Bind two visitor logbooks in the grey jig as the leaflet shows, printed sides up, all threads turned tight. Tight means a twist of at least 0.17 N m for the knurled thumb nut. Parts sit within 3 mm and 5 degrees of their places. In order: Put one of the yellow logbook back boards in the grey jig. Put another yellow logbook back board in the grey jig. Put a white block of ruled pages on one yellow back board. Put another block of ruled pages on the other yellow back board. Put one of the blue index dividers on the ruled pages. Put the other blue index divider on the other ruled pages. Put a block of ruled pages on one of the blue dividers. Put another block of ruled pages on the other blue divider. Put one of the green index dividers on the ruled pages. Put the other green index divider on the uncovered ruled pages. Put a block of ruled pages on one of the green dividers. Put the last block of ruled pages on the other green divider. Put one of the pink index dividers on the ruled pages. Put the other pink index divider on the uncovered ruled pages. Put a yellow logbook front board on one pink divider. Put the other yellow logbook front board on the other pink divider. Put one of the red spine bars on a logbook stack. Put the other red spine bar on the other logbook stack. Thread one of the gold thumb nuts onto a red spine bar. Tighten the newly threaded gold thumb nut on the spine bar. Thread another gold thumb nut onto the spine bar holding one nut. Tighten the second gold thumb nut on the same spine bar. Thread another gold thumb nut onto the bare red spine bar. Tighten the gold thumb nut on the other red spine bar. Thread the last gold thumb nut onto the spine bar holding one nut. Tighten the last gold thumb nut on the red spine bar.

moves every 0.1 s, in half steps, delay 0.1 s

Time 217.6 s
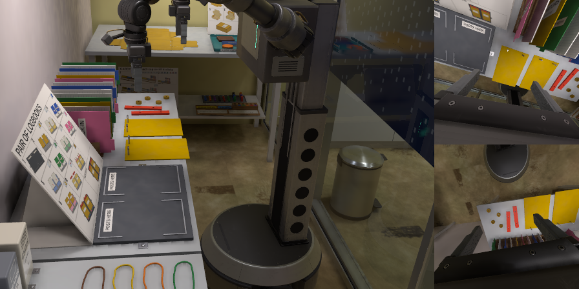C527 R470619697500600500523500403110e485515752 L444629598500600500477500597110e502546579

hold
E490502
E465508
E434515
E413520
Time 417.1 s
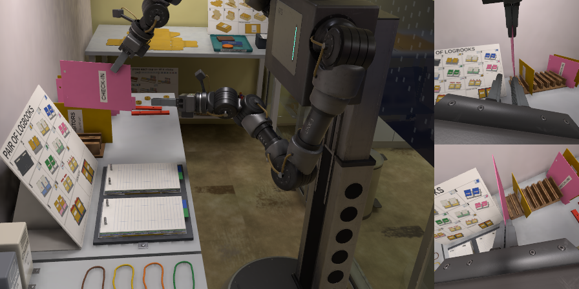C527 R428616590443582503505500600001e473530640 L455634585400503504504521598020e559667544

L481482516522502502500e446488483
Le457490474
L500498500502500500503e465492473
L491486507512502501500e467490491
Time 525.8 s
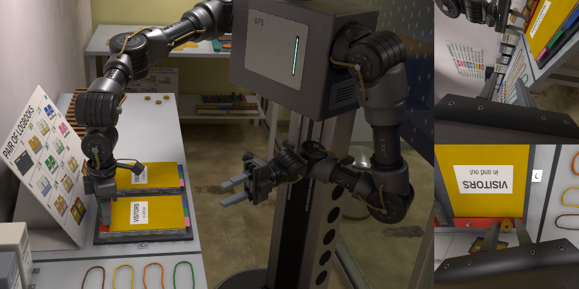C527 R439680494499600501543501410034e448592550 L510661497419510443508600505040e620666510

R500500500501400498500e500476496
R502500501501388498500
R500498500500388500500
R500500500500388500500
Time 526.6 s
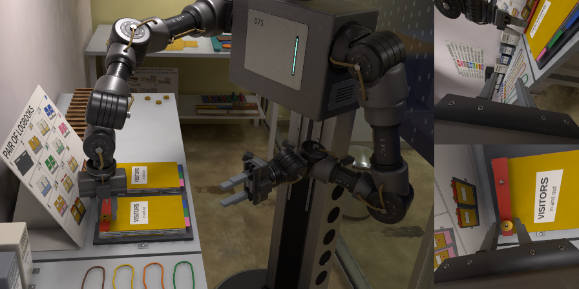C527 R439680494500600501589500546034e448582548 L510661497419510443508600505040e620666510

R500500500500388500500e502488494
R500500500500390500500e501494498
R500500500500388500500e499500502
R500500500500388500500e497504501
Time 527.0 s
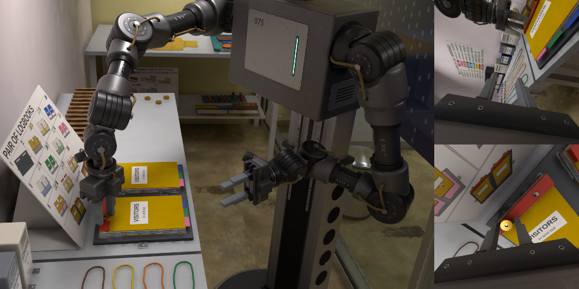C527 R439680494500600500516500599034e448580548 L510661497419510443508600505040e620666510

R500500500501388498500e501502498
R500500500501390498500e502500501
R500498500500386500500e498500499
R500500500500388500500e500500500
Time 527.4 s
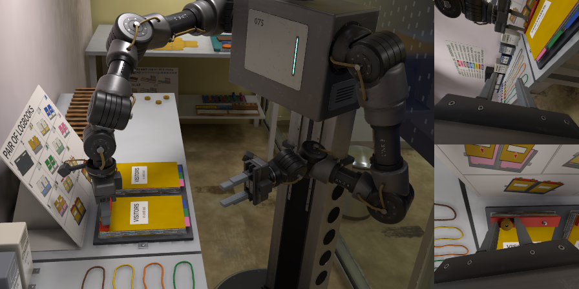C527 R439680494500600501447499585034e448580548 L510661497419510443508600505040e620666510

R500500500500386500500e500500500
R500500500500388500500e500496500
R500500500500388500500e499498502
R500500500501388498500e501502503
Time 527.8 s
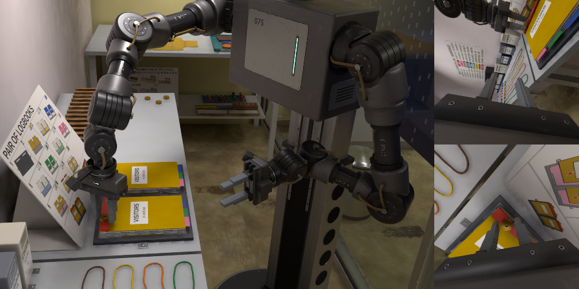C527 R439680494499600500400499508034e448580548 L510661497419510443508600505040e620666510

R500500500501388498500e500504500
R500500500500388500500e498500499
R500500500500388500500e500498500
R500500500500388500500e500498500
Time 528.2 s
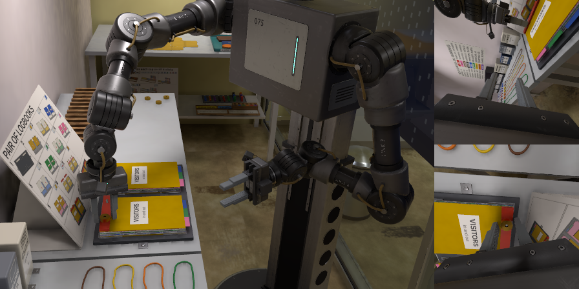C527 R439680494499600500420500440034e448580548 L510661497419510443508600505040e620666510

R502500501501388498500e501498498
R500500500501388498500
R500498500500412500500
R500498500500456500500
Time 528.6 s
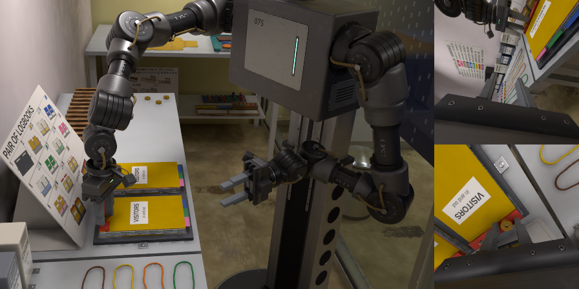C527 R439680494500600500484500401034e449578547 L510661497419510443508600505040e620667510

hold
R500500500500500500500
R500500500500500500478
hold
hold
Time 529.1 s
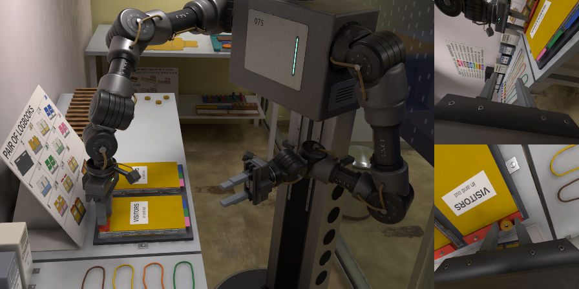C527 R439680494500600500489500401033e449577547 L510661497419510443508600505040e620667510

hold
hold
hold
R500500500500526500500
R500500500500570500500
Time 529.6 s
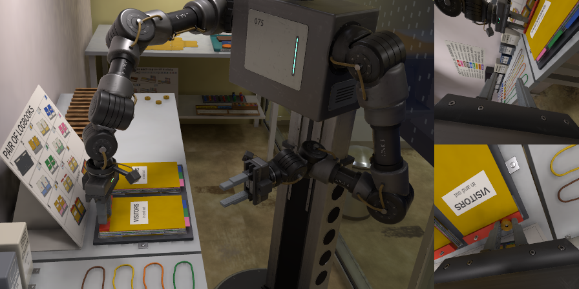C527 R439680494500600501483500402024e449578547 L510661497419510443508600505040e620667510

R500500500499602502500
R500500500499610502500
R500500500500610500500
R500500500500610500500
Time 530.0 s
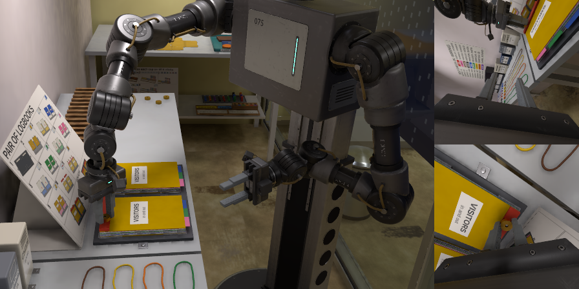C527 R439680494500600501425500434024e448583548 L510661497419510443508600505040e620667510

R500500500499612502500
R500500500499612502500
R502500501499612502500
R501500503499612502500e497512507
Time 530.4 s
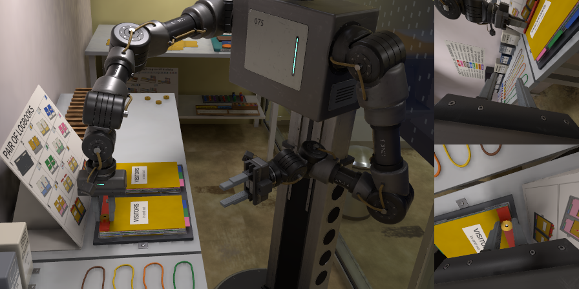C527 R439680494500600501401500511024e448588549 L510661497419510443508600505040e620667510

R501500503500612500500e499502502
R502500501500612500500e502498501
R502500501500612500500e501500498
R502500501500612500500e500502500
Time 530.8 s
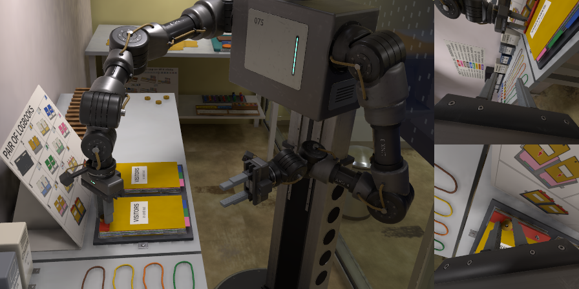C527 R439680494500600500450500586024e447589550 L510661497419510443508600505040e620666510

R502500501500612500500e500500500
R502500501499614502500e499498497
R502500501499610502500e499496497
R502500501500612500500e501500498
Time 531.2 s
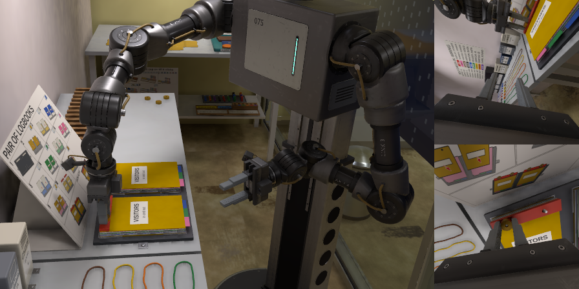C527 R439680494499600501519500598024e447588550 L510661497419510443508600505040e620666510

R502500501500614500500e502502501
R502500501500612500500e501502503
R502500501500612500500e501500503
R500500500499612502500e500500500
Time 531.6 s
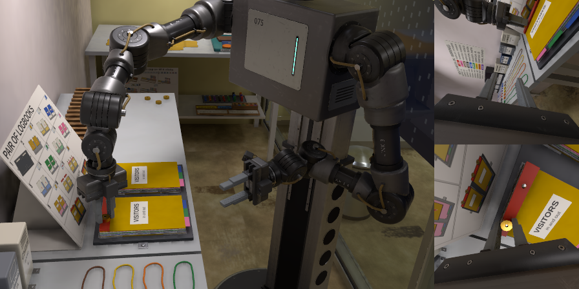C527 R439680494500600501590500543024e448589549 L510661497419510443508600505040e620666510

R500500500499612502500e499502502
R500500500499614502500e499502502
R500500500500612500500e501500503
R500500500499612502500e500500500
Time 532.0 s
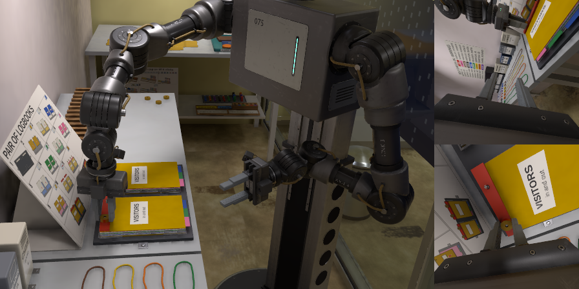C527 R439680494500600501596500473024e448589549 L510661497419510443508600505040e620667510

R500500500499612502500e499502502
R500500500499614502500
R500500500500590500500
R500500500500544500500
